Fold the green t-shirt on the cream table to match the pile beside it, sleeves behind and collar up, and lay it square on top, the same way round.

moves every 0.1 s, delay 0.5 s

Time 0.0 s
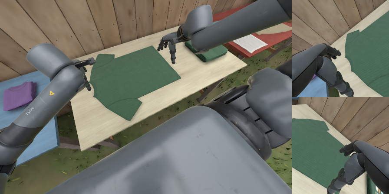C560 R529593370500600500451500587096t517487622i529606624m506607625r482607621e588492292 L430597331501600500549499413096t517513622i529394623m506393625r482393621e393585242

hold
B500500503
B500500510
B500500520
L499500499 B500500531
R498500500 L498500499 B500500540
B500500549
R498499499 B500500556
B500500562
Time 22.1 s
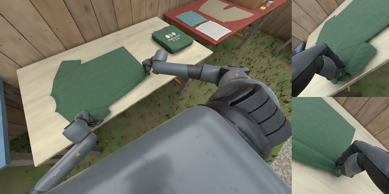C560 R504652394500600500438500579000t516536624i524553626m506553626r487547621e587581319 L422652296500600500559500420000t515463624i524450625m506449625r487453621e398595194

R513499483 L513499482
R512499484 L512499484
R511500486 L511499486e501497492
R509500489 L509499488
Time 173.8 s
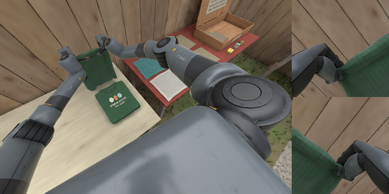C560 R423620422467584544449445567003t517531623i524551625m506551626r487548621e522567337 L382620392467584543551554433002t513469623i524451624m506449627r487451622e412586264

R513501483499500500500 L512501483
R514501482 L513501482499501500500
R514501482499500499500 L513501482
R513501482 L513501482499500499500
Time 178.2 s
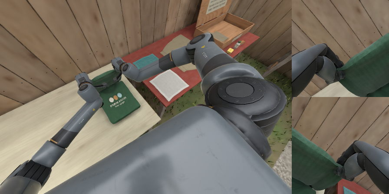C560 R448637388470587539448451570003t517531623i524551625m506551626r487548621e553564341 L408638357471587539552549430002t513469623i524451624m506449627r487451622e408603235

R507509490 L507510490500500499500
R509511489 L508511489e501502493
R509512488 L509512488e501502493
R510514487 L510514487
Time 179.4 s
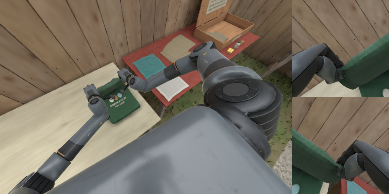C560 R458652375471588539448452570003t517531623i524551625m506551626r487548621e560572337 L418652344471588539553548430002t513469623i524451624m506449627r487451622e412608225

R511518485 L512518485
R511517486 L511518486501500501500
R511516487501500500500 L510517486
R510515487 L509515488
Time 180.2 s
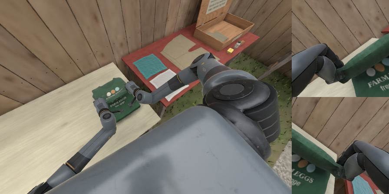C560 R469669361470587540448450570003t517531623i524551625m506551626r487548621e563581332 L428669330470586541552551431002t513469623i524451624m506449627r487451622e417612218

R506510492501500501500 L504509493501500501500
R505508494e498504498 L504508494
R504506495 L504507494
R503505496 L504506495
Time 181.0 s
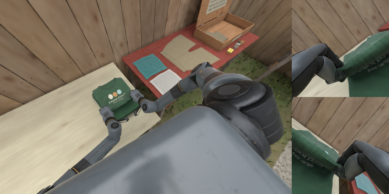C560 R474678354469585542449448569003t517531623i524551625m506551626r487548621e563587328 L433678323469585542552552432002t513469623i524451624m506449627r487451622e420614215

R500500499 L500500499
hold
hold
L500500500501500500500
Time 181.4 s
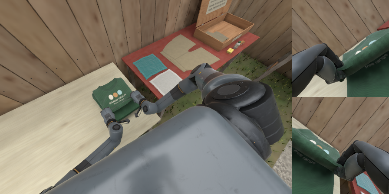C560 R475680352469585542449448568003t517531623i524551625m506551626r487548621e563588327 L435680322468585542551553432002t513469623i524451624m506449627r487451622e421614215

hold
hold
hold
hold
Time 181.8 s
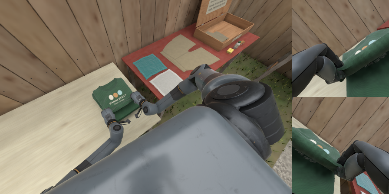C560 R475681352469585542449447568003t517531623i524551625m506551626r487548621e563588327 L435681322468585542551553432002t513469623i524451624m506449627r487451622e421614215

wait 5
R501501499 L500500499
R501502499 L500502498
R501503498 L501503497
R502504497500499501500 L502504497
R503505496501499501500 L503505496501500501500
R503507495501500501500 L503507495
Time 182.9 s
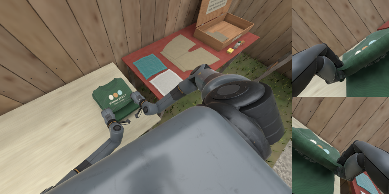C560 R475681352469585542449447568003t517531623i524551625m506551626r487548621e563589327 L435681322468585543551553433002t513469623i524451624m506449627r487451622e421614215

R504508495501500501500 L503508495501501501500
R504508494502500501500 L504509494502501501500
R504509493502500501500 L504509493502500501500
R504509494501500501500 L504508493502500501500
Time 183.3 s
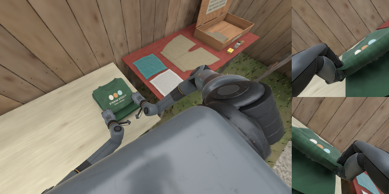C560 R476683350467584543449446567003t517531623i524551625m506551626r487548621e563590326 L436683320468584543551554433002t513469623i524451624m506449627r487451622e422615215

R504508494501500501500 L504507494
R503506495502500501500 L503507495501500501500
R503505496 L503506496
R503504496501500501500 L502505496501500501500
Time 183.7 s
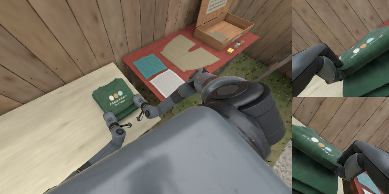C560 R478686348466583545450444566003t517531623i524551625m506551626r487548621e562593324 L437686318467583545550556434002t513469623i524451624m506449627r487451622e424615215

R502503497 L502503497
R501502498 L501502498
L501501499
hold
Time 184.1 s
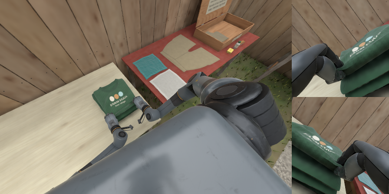C560 R479689346465581546451442565003t517531623i524551625m506551626r487548621e561595321 L439690316466581547549558435002t513469623i524451624m506449627r487451622e425616216

hold
hold
hold
hold
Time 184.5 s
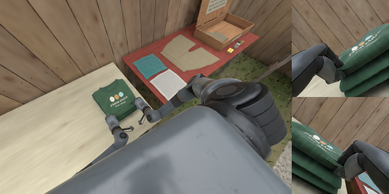C560 R479690345465581547451441565003t517531623i524551625m506551626r487548621e561596321 L439690315465581548548559435002t513469623i524451624m506449627r487451622e426616216

Rt503530488i499484493m500491495r500503501 Lt507469488i499515493m500510494r500498500
Rt501508497i501505500m500511500r499515502 Lt505491497i501493501m500489500r499485502
Rt500482501i503530502m500532500r497532502 Lt504518501i503469502m500470499r497468501
R500501500t500472500i503536500m500535500r497534500 Lt503529500i503465500m500462499r497466500
Rt499469500i503529498m500524499r498521498 Lt502532500i503471498m500473497r498478498
Rt500484499i502515497m500513498r499509498 Lt500516499i502483498r499490498
Rt500495500r499507498 Li501493499r499494499
Ri500502500m500503499 Lt500499500
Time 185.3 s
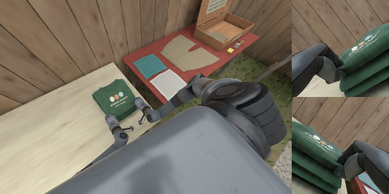C560 R479690345465581547451442565028t517525624i525568627m506571626r485571624e561596321 L439690315465581547548559435027t516475624i525433627m506429627r485429624e426616216

Rt500501500
hold
hold
hold
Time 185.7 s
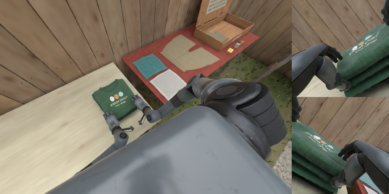C560 R479690345465581547451442565071t517503623i528590624m506589625r484586622e561597321 L439690315465581547548559435071t517498623i527410625m506410624r484413622e426616216

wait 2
R501499500
R501499499 L501500499
R501499498 L501500498
R501500498 L501499498
R502500498e498499502 L501499498
R502499498 L502499498
R501499498 L502500497
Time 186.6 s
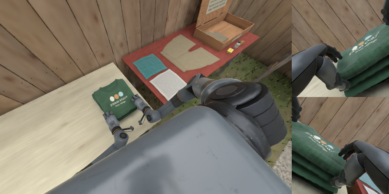C560 R480690345465581547451442565070t517504623i528590625m506590624r484590621e561596321 L439690315465581547548559435070t517496623i527410624m506409624r484410621e426616216

R502499498 L502500497
R502499496 L502499497
R502499496 L502498497
R502499497 L502499497
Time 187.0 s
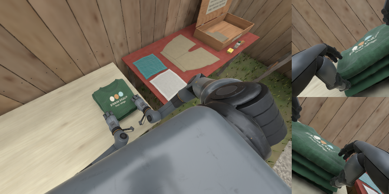C560 R480690344465581547451442565070t517504623i528590625m506590624r484590621e561596321 L440690314465581548548559435070t517496623i527410624m506409624r484410621e426616215

R502499498 L502499497
R502499497 L502499497
R502499497 L502500497
R502500498 L502500497
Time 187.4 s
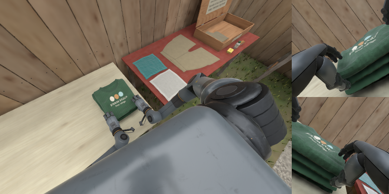C560 R481690343465581547451442565070t517504623i528590625m506590624r484590621e562596321 L441690313465581547548559435070t517496623i527410624m506409624r484410621e426616214

R502500498 L502499498
R502499498 L501499499
L501500499
R502499498 L502499497
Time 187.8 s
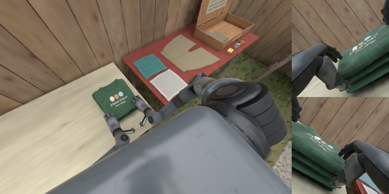C560 R482689342465581547451442565070t517504623i528590625m506590624r484590621e563596321 L441689312465581548548559435070t517496623i527410624m506409624r484410621e426616213

R503497496 L503497495
R505495494 L504495494499499500500
R506494492499500499500 L505494492
R508492491 L506492489499500499500
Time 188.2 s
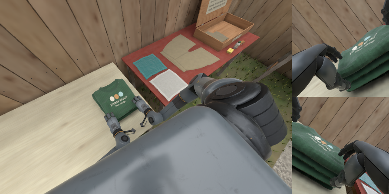C560 R483689341465581547451442565070t517504623i528590625m506590624r484590621e563595321 L442689311465581547548559435070t517496623i527410624m506409624r484410621e426616212

R510489490499500499500 L507490487499500499500e494497489
R511487489498500498500 L507487487498500499500
R511485489497500498500 L506485486497500498500
R511484490496500498500 L506484485496500497500
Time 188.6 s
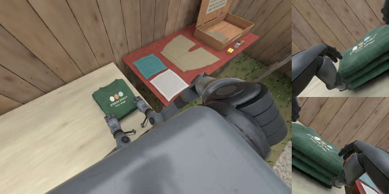C560 R484688339465581546451442565070t517504623i528590625m506590624r484590621e566594321 L444688309465581547549558435070t517496623i527410624m506409624r484410621e426616210

R512483491496500497500e513483506 L506483486496500497500
R511484493496500497500e511483506 L505484487496500497500
R509485494497500497500 L503485489496499497500
R507487496497500498500 L502487491497499498500
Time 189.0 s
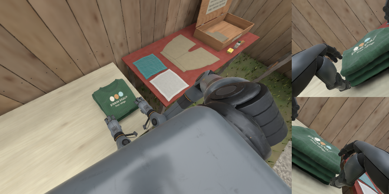C560 R489683335467584544450445567070t517504623i528590625m506590624r484590621e572590322 L447683303467583544550556433070t517496623i527410624m506409624r484410621e424615204

R506489497497500498500 L501489493498500498500
R505491498 L501491495498500499500
R503493499499500499500 L500493496498500499500
R502496500 L500496497
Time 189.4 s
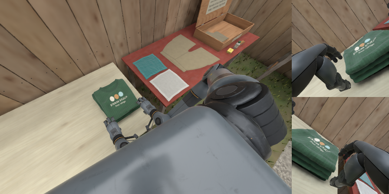C560 R494676331471587539448451570070t517504623i528590625m506590624r484590621e578583324 L449676297471587539552549430070t517496623i527410624m506409624r484410621e422613197

L500498499
hold
hold
R502497500499500499500t500497500i500502500m500502500r500502500 L499497499499500500500t500502500i500498500m500498500r500498500
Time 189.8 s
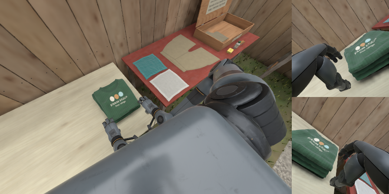C560 R497671329473590536446455572070t517504623i528590625m506590624r484590621e581579325 L450671294473590535554544428070t517496623i527410624m506409624r484410621e421611194

R504493501498500499500t500492500i501508500m500508500r499508500 L497494497499500499500t500508500i501492500m500493500r499492500
R505490502498500499500t500487499i501510500m500513500r499509500 L496491495498500498500t500513500i501487500m500488501r499487500
R507488503498500498500t500487498i501510499m500514500r499511500 L494489493497501498500t500514498i501487499m500486500
R509485504497500498500 L493485492497501498500r499492499e488491492
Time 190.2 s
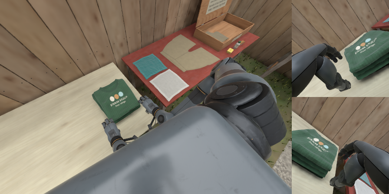C560 R497670329474590536446456572070t517504623i528590625m506590624r484590621e581578325 L450670293473590535554544428070t517496623i527410624m506409624r484410621e421611193

R512482505496501497500i501506499r500506500 L492482491497500498500i500497499m500495500r500495499
R513480505495501497500r500504500e513472501 L491480490496501497500
R514479506496501497500t500499500e513471499 L491479489495501497500
R513479505496501497500e515471496 L491479489496500497500
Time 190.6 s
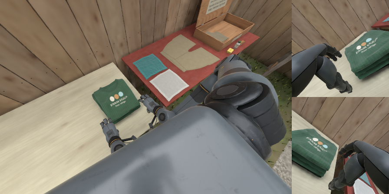C560 R500666330476592532445460573096t517490622i529602624m506605625r482602621e584573325 L447666291476592532555540426096t517510622i529395624m506396625r482397622e418609190

R512481505496500497500e514473494 L492481490496500497500
R510484504497500497500e511478494 L493484492497501498500
R509487504497501498500e508481495 L494487494498501499500
R507491503498500499500 L495491495498500499500
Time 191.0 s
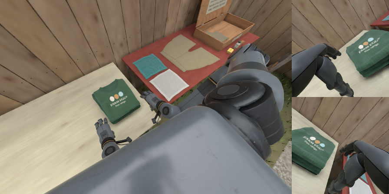C560 R505658332480594527445466576096t517487622i529607623m506607624r482607621e590561325 L444658286480594527555533424096t517513622i529395624m506393625r482393621e413603185

R504493502498500499500 L497493496498500499500
R502496501 L498496498
hold
hold
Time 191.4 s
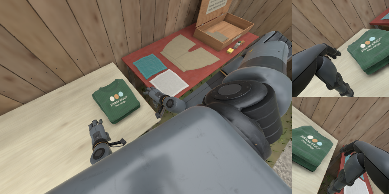C560 R510651334484596522444473578096t517487622i529607623m506607624r482607621e595551323 L441651283484596523556528422096t517513622i529395624m506393625r482393621e408598182

hold
hold
hold
hold
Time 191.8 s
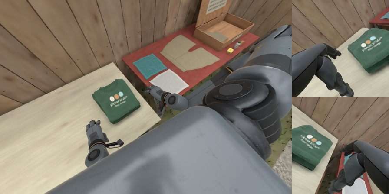C560 R511649335485597520444475579096t517487622i529607623m506607624r482607621e597549322 L440649282485597521556526421096t517513622i529395624m506393625r482393621e407597181

hold
hold
hold
hold
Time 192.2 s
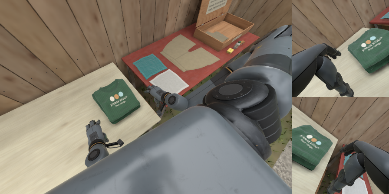C560 R511649335485597520444475579096t517487622i529607623m506607624r482607621e597549321 L440649282485597521556526421096t517513622i529395624m506393625r482393621e407597181

hold
hold
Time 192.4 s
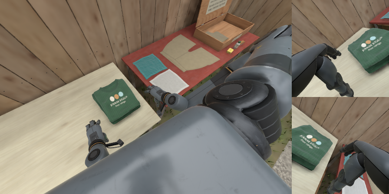C560 R511649335485597520444475579096t517487622i529607623m506607624r482607621e597549321 L440649282485597521556526421096t517513622i529395624m506393625r482393621e407597181

hold
hold
hold
hold
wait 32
done
